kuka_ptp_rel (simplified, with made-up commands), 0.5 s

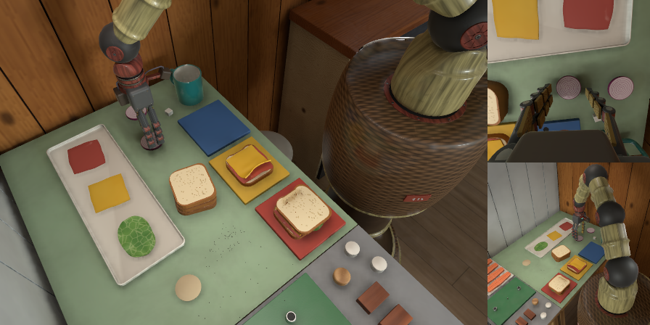R joints 95 48 14 79 0 39 -36, -28 -682 48, 0 -1 -100, -86 -51 0, 74. Torso joints 290. Base. Camera 616 -441 759, -59 2 -80, 4 100 0

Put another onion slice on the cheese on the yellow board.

PTP_REL {A1 -0.02, A2 2.46, A3 0.66, A4 -1.45, A5 -0.03, A6 -1.47, A7 0.05}
GRIP(50.3)
